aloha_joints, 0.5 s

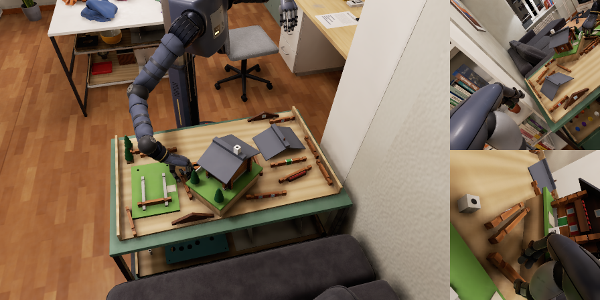R joints -35 36 55 84 89 -73 -109, 253 -633 62, 30 -27 -91, 67 74 0, 24, tips 15 28 124, 24 67 126, 6 66 125, -10 40 66, -22 39 60. L joints 30 66 -6 135 99 -71 -6, 389 190 379, 13 -22 -97, -48 84 -26, 96, tips 15 12 123, 21 -106 124, 4 -106 125, -13 -107 122, -28 -104 102. Torso joints 719. Base. Camera 761 -1304 1144, -28 61 -74, 91 42 -1
[0.527, 1.147, -0.105, 2.352, 1.720, -1.246, -0.109, 1.00, 0.015, 0.012, 0.123, 0.021, -0.106, 0.124, 0.004, -0.106, 0.125, -0.013, -0.107, 0.122, -0.028, -0.104, 0.102, -0.615, 0.630, 0.958, 1.460, 1.554, -1.279, -1.902, 0.25, 0.015, 0.028, 0.124, 0.024, 0.067, 0.126, 0.006, 0.066, 0.125, -0.010, 0.040, 0.066, -0.022, 0.039, 0.060, 0.719, 0.000, 0.000, 0.000]

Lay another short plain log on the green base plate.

[0.526, 1.148, -0.104, 2.352, 1.721, -1.246, -0.110, 1.00, 0.015, 0.012, 0.123, 0.021, -0.106, 0.124, 0.004, -0.106, 0.125, -0.013, -0.107, 0.122, -0.028, -0.104, 0.102, -0.578, 0.613, 0.916, 1.395, 1.543, -1.253, -1.965, 0.16, 0.015, 0.031, 0.125, 0.024, 0.060, 0.125, 0.006, 0.062, 0.125, -0.010, 0.040, 0.066, -0.021, 0.039, 0.060, 0.719, 0.000, 0.000, 0.000]
